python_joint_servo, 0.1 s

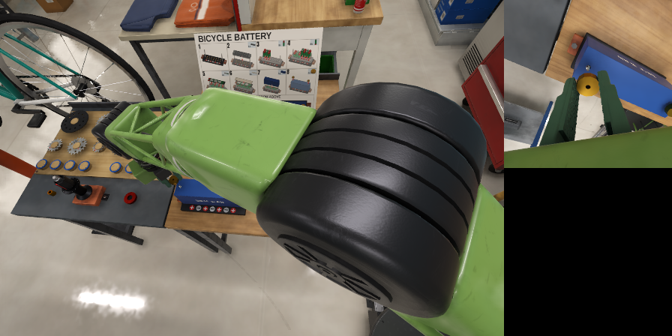R joints -14 50 69 0 62 -158, 1011 238 131, -1 0 -100, -14 -99 0, 25. Torso joints 560. Camera 595 225 727, 41 -25 -88, -69 -71 -12
arm.servo_j([-0.245, 0.867, 1.201, 0.001, 1.081, -2.756])
arm.gripper.move(0.025)
torso.move(0.560)

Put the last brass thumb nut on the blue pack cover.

arm.servo_j([-0.245, 0.870, 1.206, 0.001, 1.074, -2.756])
arm.gripper.move(0.017)
